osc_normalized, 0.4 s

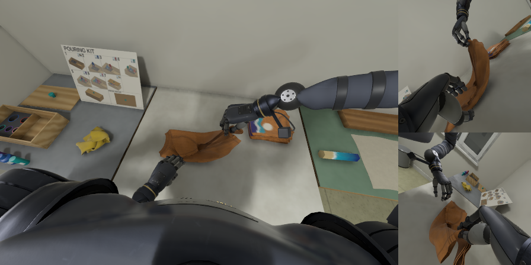R 386 -63 200, -1 14 -99, -4 99 14, 0, tips 16 40 126, 26 52 126, 5 50 126, -12 47 122, -28 49 109. L 248 114 77, 48 -22 -85, -77 35 -53, 47, tips 15 -16 124, 21 -77 125, 4 -78 125, -13 -78 122, -27 -80 110. Base. Head 8 60. Camera 116 10 638, 49 7 -87, 14 -99 0

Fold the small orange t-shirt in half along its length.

[-0.014, -0.082, -0.004, -0.005, -0.001, -0.059, 1.00, 0.000, 0.000, 0.000, 0.000, 0.000, 0.000, 0.000, 0.000, 0.000, 0.000, 0.000, 0.000, 0.000, 0.000, 0.000, -0.007, 0.016, 0.000, -0.002, 0.001, 0.013, 0.03, 0.000, 0.000, 0.000, 0.000, 0.000, 0.000, 0.000, 0.000, 0.000, 0.000, 0.000, 0.000, 0.000, 0.000, 0.000, 0.000, 0.000, 0.064, 0.000, 0.000]
